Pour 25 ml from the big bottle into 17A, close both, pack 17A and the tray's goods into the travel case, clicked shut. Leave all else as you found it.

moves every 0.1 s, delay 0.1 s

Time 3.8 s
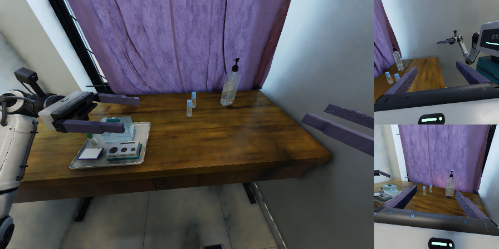C541 R584546317452508588588513546128e595605223 L463550323599512502503491400128e393584256 E494542

B519500494
hold
hold
hold
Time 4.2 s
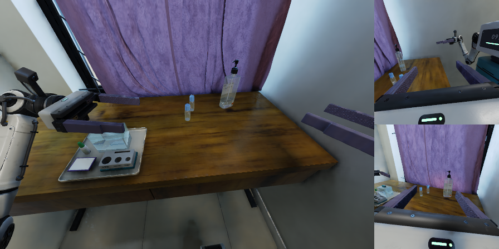C542 R585551317451508587587513548128e598610227 L464555321599512504505491401128e395589257 E494542

hold
hold
hold
R496502504500500500494 L497502500500497502486
R491504510499499499487 L492505499500493504469
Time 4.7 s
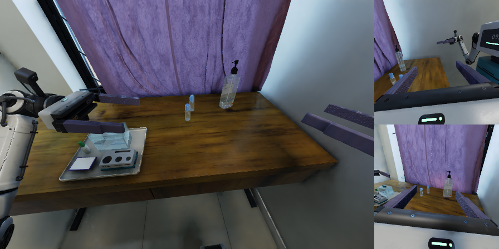C542 R584549316451508587587513548128e597609225 L463554321599512504505491401128e394588256 E494542

R484508519498498498500 L484510497501488506500
R477512528497498497490 L478515497501482509460
R471515534497498496500 L471519497499477512460
R467516538496497495493 L467521495498475514460
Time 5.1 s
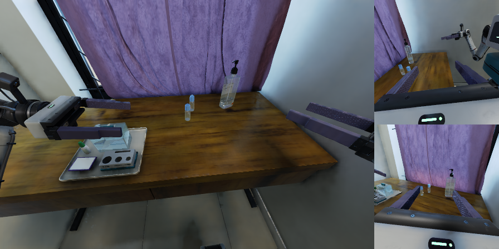C541 R578554326449512585586512550108e599609230 L457560321595521523525493403111e388590245 E494542

R466518541496497495500 L465521494496474514474e481490449
R466518541496497496493 L465521494495474514474e487491455
R466518540496497496500 L468519494495477512500
R466518541496497495493e497494538 L473516494494481509500
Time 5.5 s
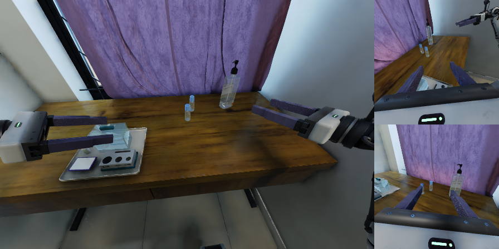C542 R562561342446520582584509553094e602606240 L441568317572542555561498421084e379585222 E494542

R466518541496496495500e492494540 L480512496495486506500
R466518541497496496493 L488508498497492504500
R466518541497497496500 L495503499498497502500
R466517540496497495493 L498501499
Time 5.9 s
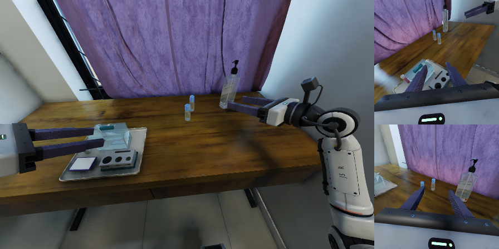C542 R547568360443529577582506558080e599603257 L432573315554552566578500437062e378582213 E494542

R466517540496497495500 L499500500500500500500
R466518540497496495493 L500500500
R466518541497496495500e473488535
R467518540497497495497e470487533
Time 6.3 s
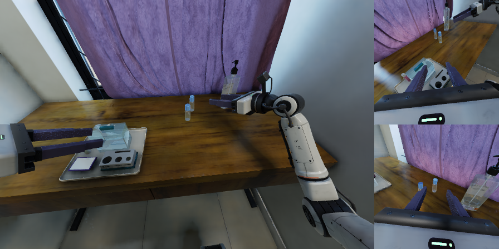C542 R532576378442537572579503562066e591598274 L432573315553553566578500438062e377582213 E494542

R469522537497497496500
R472527533497497496500
R478531526498498497500
R484531519499499498500
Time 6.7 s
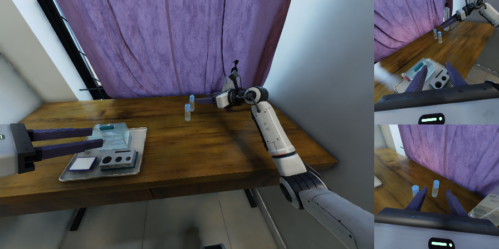C542 R518586394441545567575501566063e580592286 L432573315553553566578500437062e377582213 E494542

R490524512
R495516506500500499500
R498508502
R500503501
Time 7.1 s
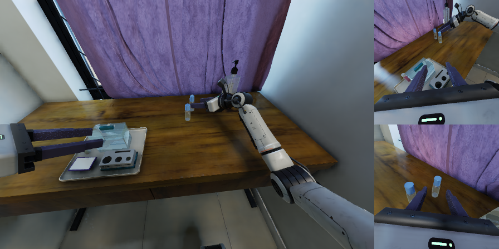C542 R513597400441547566574500567063e575591288 L432573315553553566578500437062e377582213 E494542

hold
hold
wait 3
R499501501
R497503503
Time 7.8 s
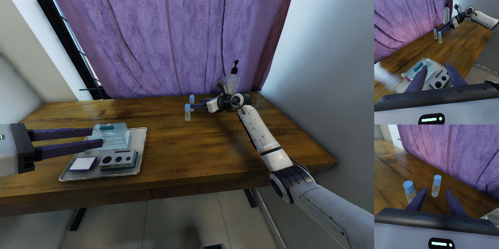C542 R513597400441547566574500567063e574591288 L432573315553553566578500437062e377582213 E494542

R494507506
R491509509
R489511511
R489512512
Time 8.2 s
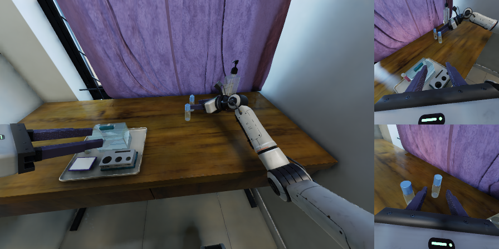C541 R511602404441547566574500567063e573591291 L432574316553553566578500438062e378583214 E494542

R489512511
R490510510500500500500
R492508508
R494506507
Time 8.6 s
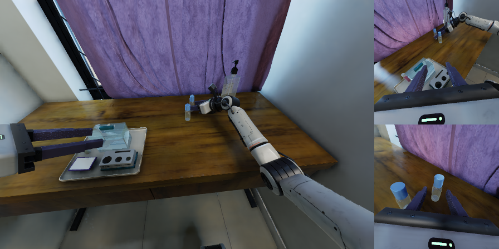C542 R506605408441547566574500567063e567587293 L432573315553553566578500437062e377582213 E494542

R496504505
R498502503
R499500501
hold
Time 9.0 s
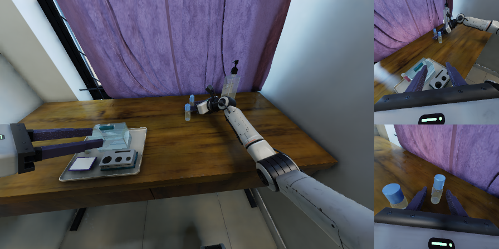C542 R504607410441547566574500567063e565585294 L432573315553553566578500437062e377582213 E494542

R500500500
R501501500500500500460
R501500500500500500460
R500500500500500500460
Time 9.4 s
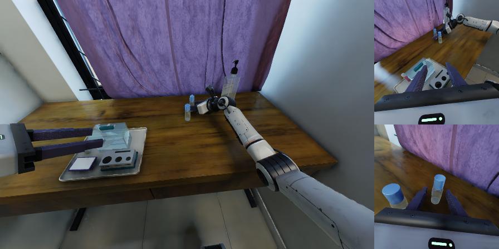C542 R504607410441547566574500567063e564585294 L432573315553553566578500437062e377582213 E494542

hold
R500500500500500500460
hold
hold
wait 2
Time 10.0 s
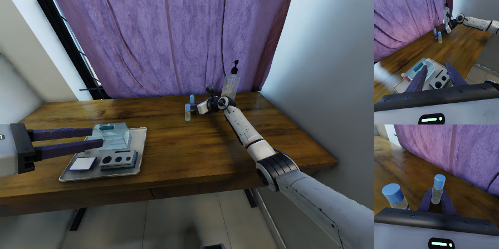C542 R504607410441547566574500567028e564585294 L432573315553553566578500437062e377582213 E494542

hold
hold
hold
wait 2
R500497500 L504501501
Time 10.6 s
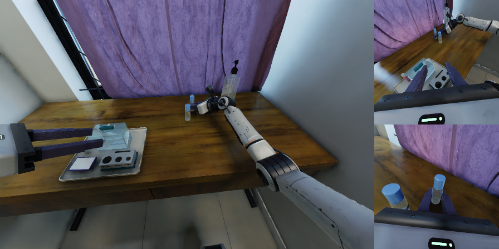C542 R504607410441547566574500567027e565585294 L432573315553553566578500437062e377582213 E494542

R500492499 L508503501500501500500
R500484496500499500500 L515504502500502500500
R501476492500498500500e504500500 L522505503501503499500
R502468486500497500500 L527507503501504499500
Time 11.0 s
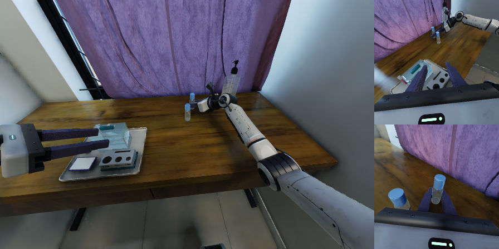C542 R504602409440547565574500568028e566585294 L437574316555553565577500436062e377582214 E494542

R503464479500496500500 L530508503501505499500
R504464472500495500500 L532508504501505500500
R504468466499494500500 L532508504501504500500
R505478460499493500500 L532508504500504499500
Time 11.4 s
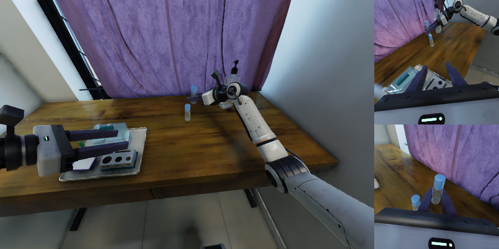C542 R506586398437547562570499572027e571586293 L450578318559552562572501431062e377582220 E494542

R506489455500491501500e519514484 L532508504500505499500
R506502453500491501500e518519478 L531508504501505499500
R506513453499491500500e520520474 L531508504501504499500
R506519453499491500500e521519471 L532508504501504499500
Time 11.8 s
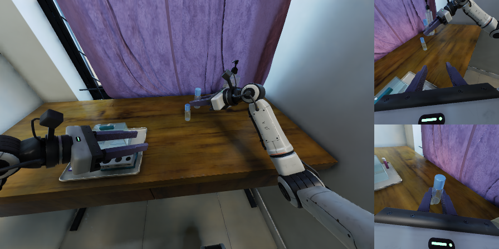C541 R509586377429547553559499581027e583595285 L467584321564550558567500425062e384589232 E494542

R506522453500491500500e521519468 L532508504501505499500
R506523452500491500500e520517466 L531508504500505499500
R507523453499491501500e519514465 L531508504500504499500
R507523454499491501500e518512464 L531508503501504500500
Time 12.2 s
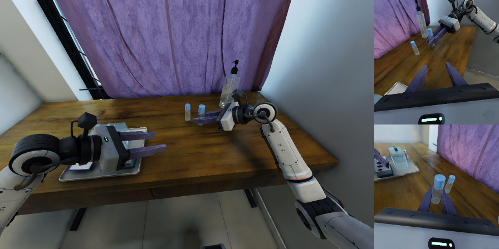C542 R512594355423547544549500587027e591602268 L481586322569549553561500421062e391594240 E494542

R506522456500492500500 L531508503501504500500
R505521464500493500500 L531508504500504499500
R504520474499495500500 L531508504500505499500
R502517485499497500500 L528508504501504499500
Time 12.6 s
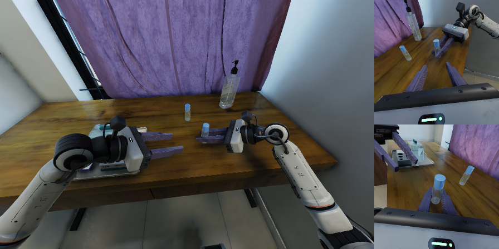C542 R514602340419547536541500591027e596605257 L493589323573548549556500417062e398597246 E494542

R500513493 L523506502501503499500
R500509498 L516504502
R500505500 L510503501500502500500
L504501500
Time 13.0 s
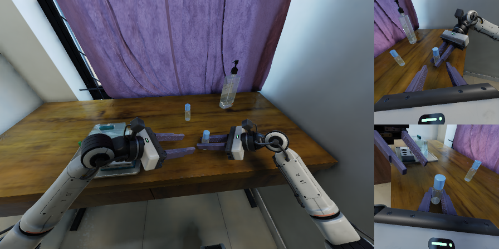C541 R515608339419547534539500592027e598607253 L503593326575547547553500415062e405601251 E494542

R500501500
L500500500
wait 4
R500501500500500500533
hold
hold
hold
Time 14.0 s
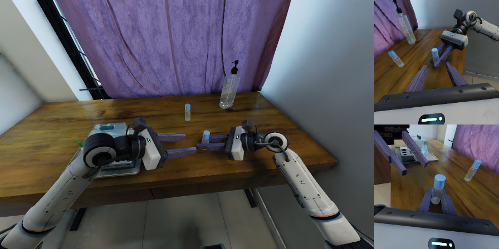C542 R515607337419547535539500592027e598606251 L503592325576547546552500414062e405600250 E494542

hold
hold
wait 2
R503497499
R508493497
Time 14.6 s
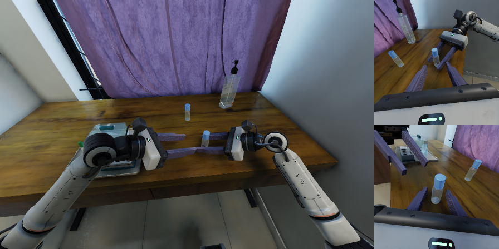C542 R515607337419547535539500592060e598606251 L503592325576547546552500414062e405600250 E494542

R515488494
R520483491499500500497
R521477491496502500497e513492500 L503502502
R518472492491504499500e512490508 L507504505
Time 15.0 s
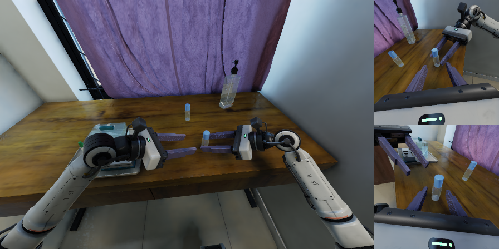C542 R521602335419547535540501592060e602603250 L503592325576547546552500414062e405600250 E494542

R511471495484509499500 L514507509
R504474499478513498500 L520511513
R499481501473517498500 L523514515
R497487502471521498496 L523515514
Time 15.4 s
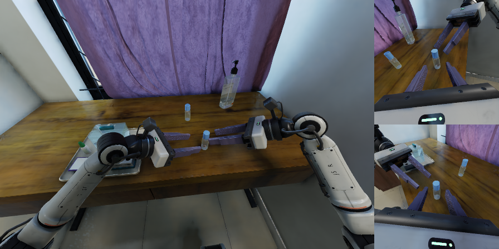C541 R526592334424556533551520584057e607599260 L509596330575547546552500415062e411603255 E494542

R496492502471523497500e487484539 L521516512
R496495502472525497500 L519516512
R495496502473526496500e491477535 L516515510
R496497501474527496497e502464533 L514513509
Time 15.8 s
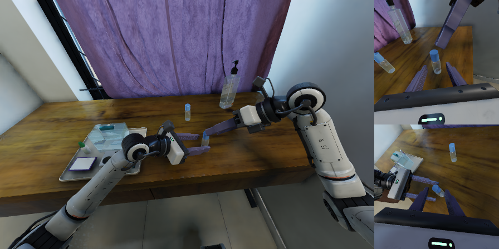C541 R524587335440575528578548540053e602588281 L520604337575547546552500414062e421605258 E494542

R497496501476528495500e507457529 L512510507
R497496502478530495500e504454527 L510507506
R496496502480531494500e500454525 L506504504
R497496501481531494497e495455523 L503502502500500500460
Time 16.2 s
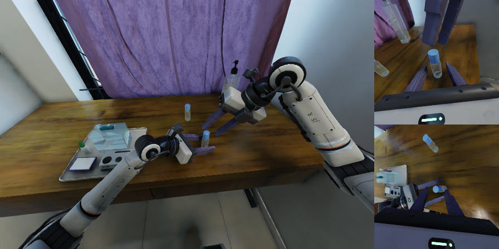C541 R523586336459589521588545484050e603568294 L525609340575547546552500415062e425605259 E494542

R497496501482532493500e491455521 L502501500500500500460
R497496501483533492500e487455519 L501501500500500500460
R497495501485533492500e484457516
R497496501487533491500e481459513 L499500500500500500460e500500500
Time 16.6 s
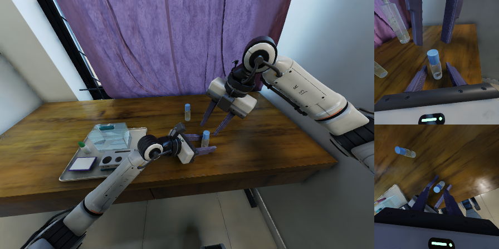C541 R522584336476596512575526439047e599553301 L525609340575547546552500415058e425605259 E494542

R497497501490532490500e480461511 L499500500500500500463e501502499
R498498501492530490497e480465508 Le501501499
R499501500494523492500
R499503500497516495500e488486503
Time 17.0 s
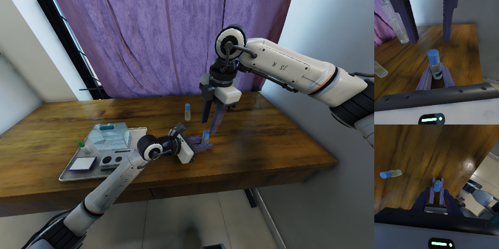C542 R520581335495600503539505408047e590534304 L525607338576547546552500414028e425604258 E494542

R499505500499508497500
R499504500e498494500
Re502497499
R500500500500500501500
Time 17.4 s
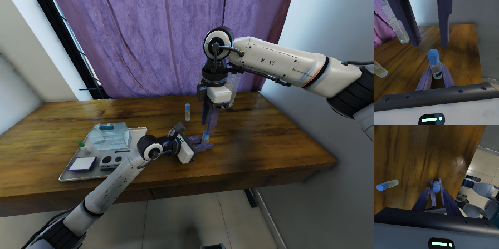C542 R520583335501600500525500403044e586530304 L525607338576547546552500414028e425604258 E494542

hold
L500500500
hold
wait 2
R500503500
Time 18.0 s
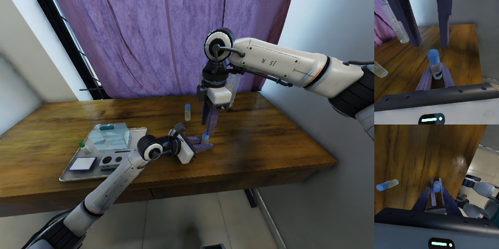C542 R520583335500600500525500403044e587530304 L525608338576547546552500414028e425604258 E494542

R500506501
R501512501
R501516500
R500518500
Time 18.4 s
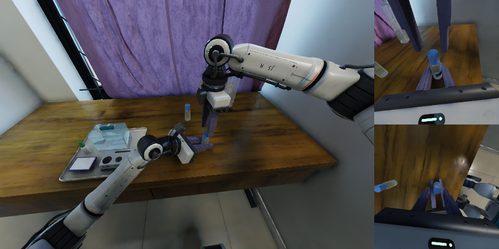C542 R520588335500600500525500403044e588532304 L525607338576547546552501414028e425604258 E494542

R500517500
R500512500
R500508500
hold
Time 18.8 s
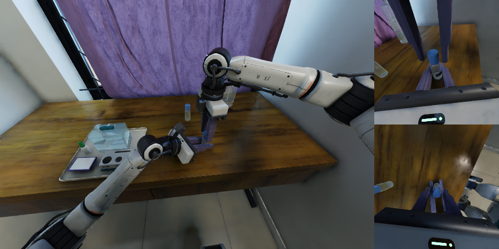C541 R520595337500600500525500403044e588536306 L525609340575547546552501415028e425605259 E494542

hold
R500499500500500500460
R500500500500500500460
R500500500500500500460
hold
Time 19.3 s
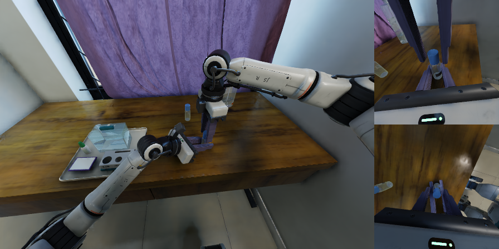C542 R520594335500600500525500403044e588535304 L525607338576547546552501414028e425604258 E494542

R500500500500500500462
hold
hold
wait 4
R500500501500489500500
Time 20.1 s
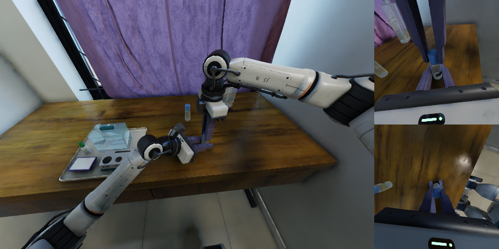C542 R520594335500600500525500403024e588535304 L525607338576547546552500414028e425604258 E494542

R500500501500476500500
R500500500500462500500
R500499500501452500500 L500500499500501500500
R500499500501448500500
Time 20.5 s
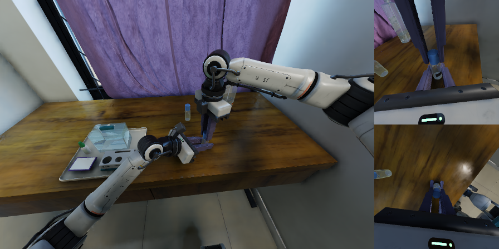C541 R520596337500600500555500417024e588537306 L525609340575547547553500415028e426606259 E494542

R500500500500448500500 L500500500
R500500501500448500500
R500500500500448500500
R500500500500448500500
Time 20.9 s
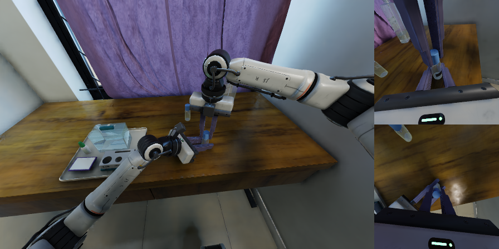C542 R520594335500600500598500481024e588536305 L525607338575547546552500415028e425604258 E494542

R500500500500448500500
R500500500500448499500
R501500500501448499500
R501500500500448500500e502496499
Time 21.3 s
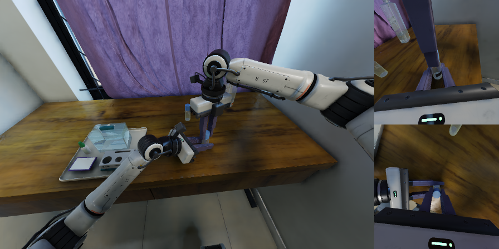C541 R520595337500600500576500565024e588538306 L525609340575547546552500415028e426605259 E494542

R501500500500448500500
R501499501500448499500
R501499501500448499500
R501500501501448500500
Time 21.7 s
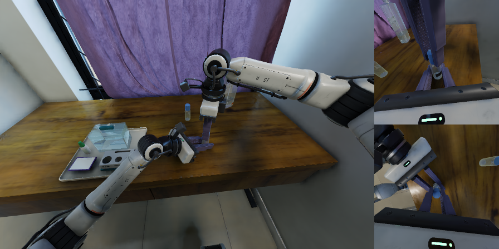C541 R520595337500600500516500599024e588537306 L526609340575547546552500415028e426605259 E494542

R501500501501448500500
R501500501500448499500
R501500501500448499500
R501500501501448500500
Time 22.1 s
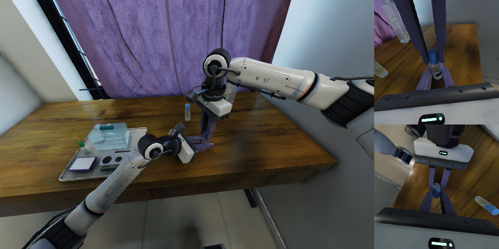C541 R520595337499600499440500580024e588538306 L525609340575547546552500415028e426605260 E494542

R501499501501448500500
R501499501501448499500
R500500501501448499500
R500500501501448500500
